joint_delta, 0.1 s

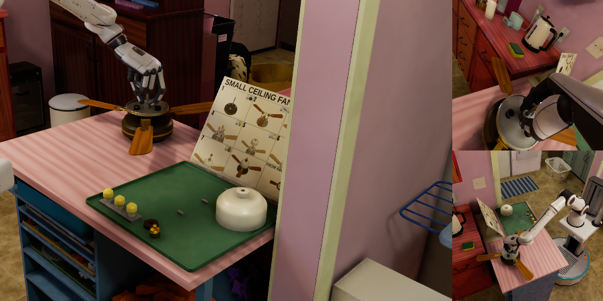R joints 2 40 81 -64 68 83, 740 -160 130, 2 -3 -100, 18 -98 3, 11, tips 20 51 175, 33 82 177, 8 84 177, -15 61 80, -31 59 72. Torso joints 564. Base. Camera -763 -1047 765, 84 33 -42, 39 -92 6

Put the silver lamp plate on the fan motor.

R500503501499497505489t502533486i497482493m499482492r501500499l501500500 B500500500
